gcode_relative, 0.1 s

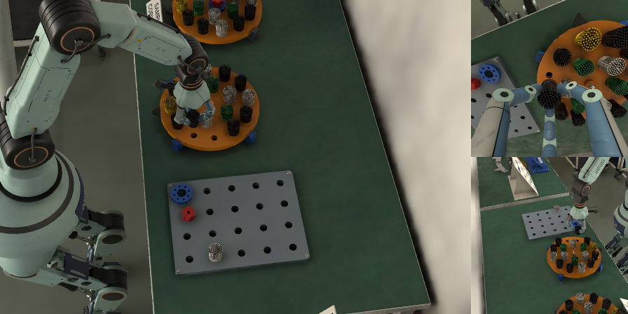R 378 122 140, 0 1 -100, 74 67 1, 27, tips 0 -22 145, 19 10 146, -19 11 145. Base. Camera 310 -954 1649, 9 52 -85, 99 -13 3

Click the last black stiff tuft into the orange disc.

G91 G1 X0.1 Y-1.0 Z-12.0 A0.0 B0.0 C0.0 S12.3
